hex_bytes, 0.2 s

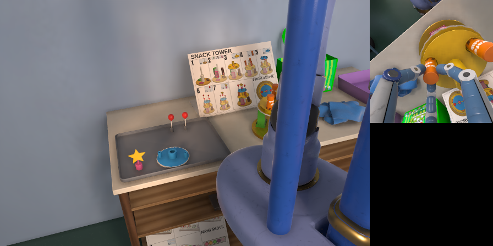R 390 536 1045, 0 100 0, -64 0 77, 23, tips 0 -20 146, 16 9 146, -17 10 146. Base. Camera 711, -4 52 85, 100 7 0

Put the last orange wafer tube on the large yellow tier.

8007F4805800800800D398007D880D82B81D80E7D581C80E800800800
